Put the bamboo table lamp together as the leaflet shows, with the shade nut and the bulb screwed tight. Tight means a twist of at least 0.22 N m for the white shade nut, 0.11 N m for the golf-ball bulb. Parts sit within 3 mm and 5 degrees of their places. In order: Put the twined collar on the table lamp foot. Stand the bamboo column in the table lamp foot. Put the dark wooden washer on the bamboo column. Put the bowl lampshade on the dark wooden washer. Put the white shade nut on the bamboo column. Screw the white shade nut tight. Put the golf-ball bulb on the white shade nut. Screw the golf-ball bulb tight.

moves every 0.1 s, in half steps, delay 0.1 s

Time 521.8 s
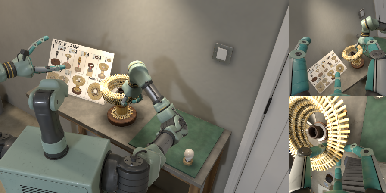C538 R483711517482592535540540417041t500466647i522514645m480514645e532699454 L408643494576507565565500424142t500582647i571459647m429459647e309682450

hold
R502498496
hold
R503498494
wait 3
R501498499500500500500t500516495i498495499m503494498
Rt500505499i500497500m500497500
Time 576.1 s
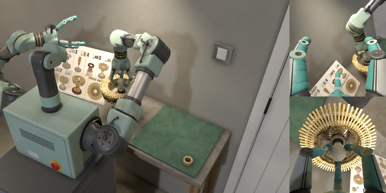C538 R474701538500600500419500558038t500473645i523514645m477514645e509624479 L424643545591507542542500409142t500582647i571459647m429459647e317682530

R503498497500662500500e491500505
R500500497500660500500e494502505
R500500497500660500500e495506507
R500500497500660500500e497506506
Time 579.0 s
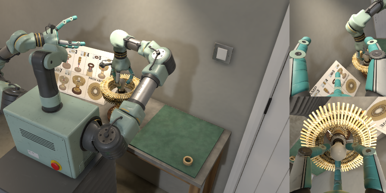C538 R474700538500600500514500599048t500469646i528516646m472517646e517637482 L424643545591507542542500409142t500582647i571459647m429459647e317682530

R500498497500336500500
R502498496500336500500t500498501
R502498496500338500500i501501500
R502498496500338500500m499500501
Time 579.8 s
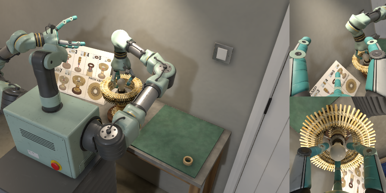C538 R474700538500600500400500503054t500466647i530517646m470518647e520656487 L424643545591507542542500409142t500582647i571459647m429459647e317682530

R500498497500340500500e487556515
R501498499501342499500e490532509
R503498497500342500500e493520507
R503496497500342500500e496510504
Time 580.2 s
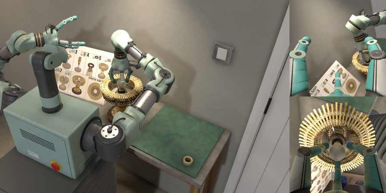C538 R474701538500600500430500428054t500466647i530517646m470517647e519664489 L424643545590507542542500409142t500582647i571459647m429459647e317682530

R502496496500342500500e497504503
R499498496500342500500e496506504
R500498497500342500500e499502501
R500498497500342500500e497504503 Le501502501
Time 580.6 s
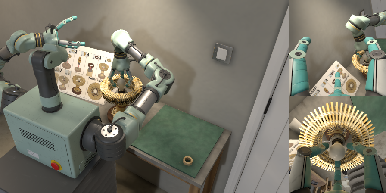C538 R474700538500600500504500400054t500466647i530518646m470517647e519665489 L424643545591507542542500409142t500582647i571459647m429459647e317681530

R500498497500342500500e497504500
R502498496500344500500e499504501
R502496496500344500500 Le501502501
R502494496500342500500
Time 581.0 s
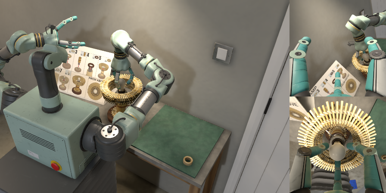C538 R474701538501600500575499434054t500466647i530517646m470517647e518665489 L424643546590507542542500409142t500582647i571459647m429459647e317682530

R500500497500340500500
R500500497500354500500
R501498499500396500500
hold
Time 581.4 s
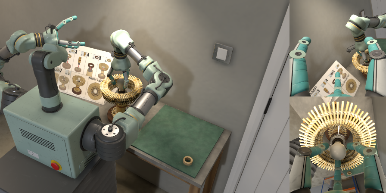C538 R473700538500600500600500507054t500466647i530518646m470517647e517670491 L424643545591507542542500409142t500582647i571459647m429459647e317681530

hold
hold
hold
hold
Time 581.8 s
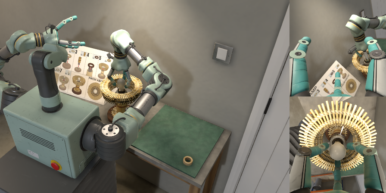C538 R474700538500600500597500524054t500466647i530518646m470517647e516671491 L424643545591507542542500409142t500582647i571459647m429459647e317681530

Rt500505500i496498500m505497500
R499496496
Rt500505500i496498500m505497500
Rt500504500i496497500m504498500e500494500
Rt500505499i495497499m506497498 Le503508503
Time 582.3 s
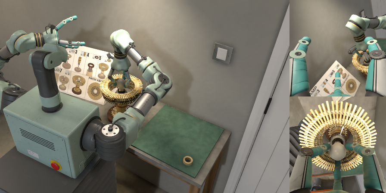C538 R474700538501600500597499524045t500470647i527516646m474515647e516671491 L424643545591507542542500409142t500582647i571459647m429459647e317681530

Rt500510496i488493495m512493494
R500498497t500511495i486491493m515491493
Rt500509496i488493495m511493495
R500496497501518501500t500508497i489494496m510494496
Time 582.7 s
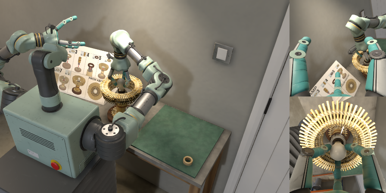C538 R473701538501600500597499524040t500473646i525515646m477514646e517670491 L424643545591507542542500409142t500582647i571459647m429459647e317682530

R500496497501562501500t500509497i488493495m512493495
R500498497501608501500t500510497i488492495
R500500497500644500500
R500502497500660500500
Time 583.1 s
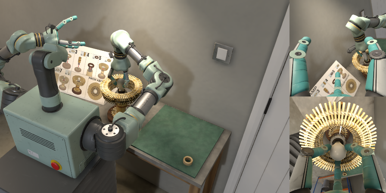C538 R473701538500600500600500502039t500473646i525515646m477513646e518669490 L424643545591507542542500409142t500582647i571459647m429459647e317682530

R500502497500666500500
R500502497501666501500
R503500497501664501500t500508497i489493496m510494496
R503500497501664499500e501450489
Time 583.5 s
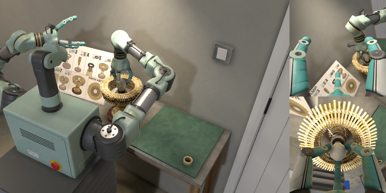C538 R473701538500600500569500428039t500473646i525514646m477513646e519659488 L424643545591507542542500409142t500582647i571459647m429459647e317682530

R503500497500664500500
R502500496500666500500
R502500496500668500500t500510497i487494496m511493496
R502500496500668500500
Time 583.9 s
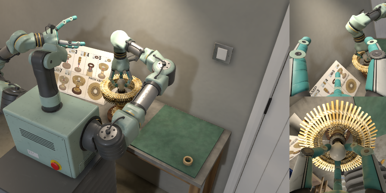C538 R473701538500600500492500400039t500472646i525514646m477513646e520651486 L424643546591507542542500409142t500582647i571459647m429459647e317682530

R502500496500668500500
R502500496500668500500i489493496m512495496
R502500496500668500500
R502500496500668500500t500509497i491493496m511496496
